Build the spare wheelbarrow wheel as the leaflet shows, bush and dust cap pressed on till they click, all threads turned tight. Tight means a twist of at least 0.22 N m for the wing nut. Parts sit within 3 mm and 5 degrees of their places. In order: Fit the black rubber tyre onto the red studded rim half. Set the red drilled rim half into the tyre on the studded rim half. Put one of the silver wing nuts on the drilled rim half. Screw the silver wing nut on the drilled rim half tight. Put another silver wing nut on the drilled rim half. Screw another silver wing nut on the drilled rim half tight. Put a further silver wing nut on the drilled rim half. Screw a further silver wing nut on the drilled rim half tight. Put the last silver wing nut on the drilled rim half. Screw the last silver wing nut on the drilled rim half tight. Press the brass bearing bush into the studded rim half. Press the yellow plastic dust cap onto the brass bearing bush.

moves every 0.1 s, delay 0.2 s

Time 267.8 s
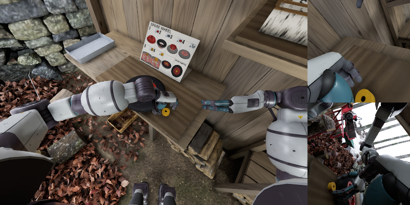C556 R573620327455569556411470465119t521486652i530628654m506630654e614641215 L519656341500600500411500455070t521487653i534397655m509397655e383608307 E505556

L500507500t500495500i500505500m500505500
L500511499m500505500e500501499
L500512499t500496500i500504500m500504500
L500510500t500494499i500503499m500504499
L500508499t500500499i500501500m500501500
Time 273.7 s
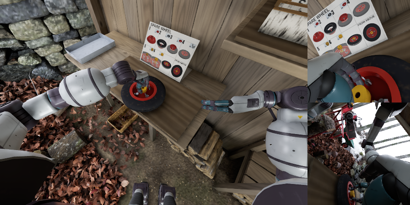C556 R573620328455569556411470465119t521486652i530628654m506630654e614641216 L483650378500600501460501408037t521472653i534414654m508414654e369601301 E505556

L499519499
L499519499
hold
hold
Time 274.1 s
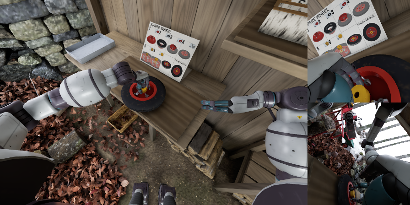C556 R573620327455569556411470465119t521486652i530628654m506630654e614641216 L483651378501600502460502408037t521472653i534415654m508415653e369601300 E505556

hold
L499513499
L499510499
L499506499
L499501499
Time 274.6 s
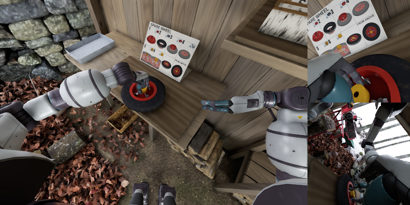C556 R573620327455569556411470465119t521486652i530628654m506630654e614641215 L483651378500600502460502408037t520472653i534415654m507415653e369601300 E505556

L499499499
L500497499
hold
hold
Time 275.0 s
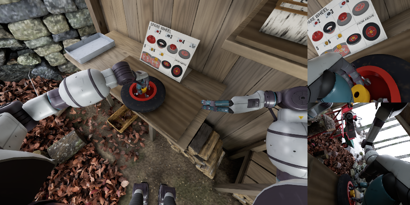C556 R573620327455569556411470465119t521486652i530628654m506630654e614641215 L483650377500600501460501408037t521472653i534415654m508414653e369601299 E505556

hold
hold
L499500499t504467490i498517496m500515495
L499501499t501488498i499506499m500505499
L500502499t500501500i500499500m500500501
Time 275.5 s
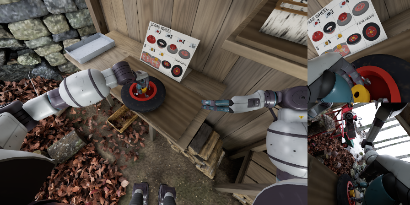C556 R573619327455569556411470465119t521486652i530628654m506630654e614641215 L483651377500600501460501408038t521472653i534415654m507414654e369601299 E505556

Lm500499500
Li500499500
L499500499t500500499m500500499
L500496499t500502500i499498500m500498500
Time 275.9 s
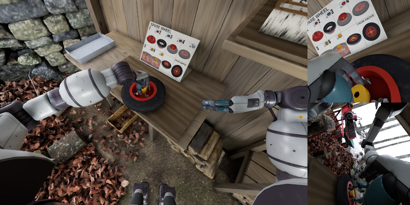C556 R573620327455569556411470465119t521486652i530628654m506630654e614641215 L483651377500600501460501408042t521475653i534413655m507412654e369601299 E505556

L500491500t500507500i499494500m500493500e499494504
L500486500t500508500i499489499m501488500e498492505
L499483500t501508500i500488500m501488500e498492505
L498485498500498500500t501506500m501492500e498495502
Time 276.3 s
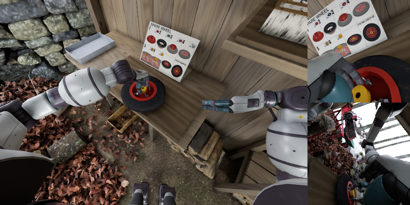C556 R573620327455569556411470465119t521486652i530628654m506630654e614641215 L483648377500600500460500408051t521479653i534408655m507407654e369600300 E505556

L496486498501496499500i500498500m501498500
L493484496503493498500t500501500m501501500
L489483492504490497500
L486482489505486496500
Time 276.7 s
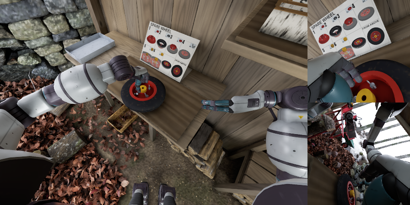C556 R573620327455569556411470465119t521486652i530628654m506630654e614641215 L482641376501600502463502407067t521485653i534399655m509398654e368598301 E505556

L484484489506483495500
L482487488507482495500
L482488488508481495500
L482488487508481495500
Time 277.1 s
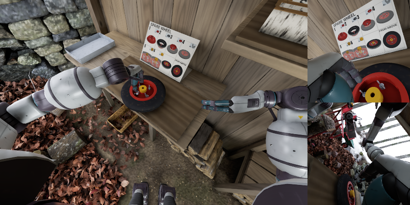C556 R573620327454569556411470465119t521486652i530628654m506630654e614641215 L475633372507599512487513402066t521485653i534399654m509399654e362599293 E505556

L482488487508481495500e495506486
L482488487508480495500e497506488
L483488488508480495500e500509490
L483488488508480495500
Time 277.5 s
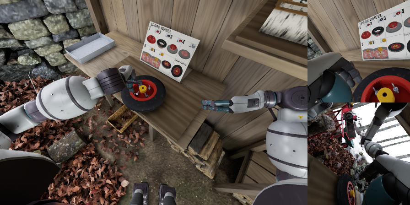C556 R573620327454569556411470465119t521486652i530628654m506630654e614641215 L468629368510597524512523403066t521485653i534399654m509399654e360601288 E505556

L483489487507480495500
L483488487507480495500
L483489488508481495500
L484489488508482495500e507512496
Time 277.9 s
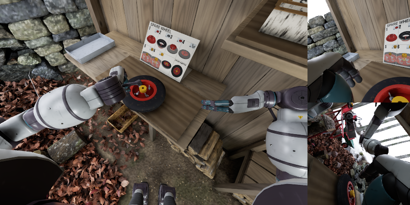C556 R573620327455569556411470465119t521486652i530628654m506630654e614641215 L460622363509592539544531416066t521485653i534399654m509399654e360606282 E505556

L485490489506483496500e508510499
L489493492504487497500
L493495495503491499500
hold
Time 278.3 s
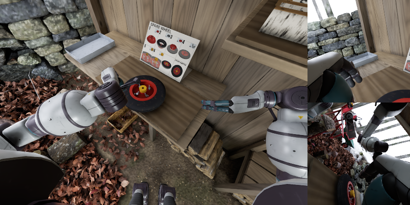C556 R573620327455569556411470465119t521486652i530628654m506630654e614641215 L454618359505588548563534430066t521485653i534399654m509399654e362609281 E505556

hold
hold
L499501500
hold
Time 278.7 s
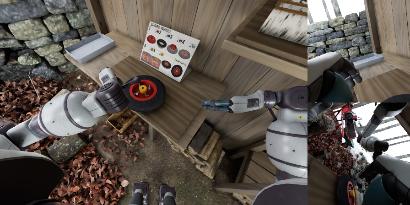C556 R573620327455569556411470465119t521486652i530628654m506630654e614641215 L453617359503587550567535435066t521485653i534399654m509399654e364611281 E505556

hold
hold
hold
hold
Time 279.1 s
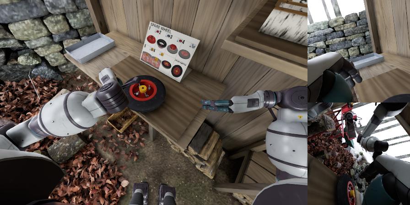C556 R573620327455569556411470465119t521486652i530628654m506630654e614641215 L452617359503587550567535435066t521485653i534399654m509399654e363611281 E505556

hold
hold
hold
hold
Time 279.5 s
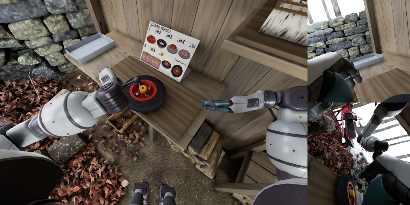C556 R573620327455569556411470465119t521486652i530628654m506630654e614641215 L452617359503587550567535434066t521485653i534399654m509399654e363611281 E505556

hold
hold
hold
hold
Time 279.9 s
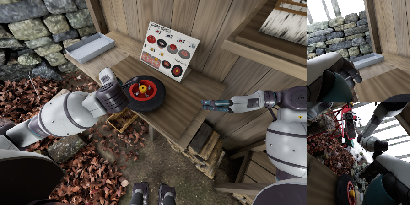C556 R573620327455569556411470465119t521486652i530628654m506630654e614641215 L452617359503587550567535434066t521485653i534399654m509399654e363611281 E505556

done
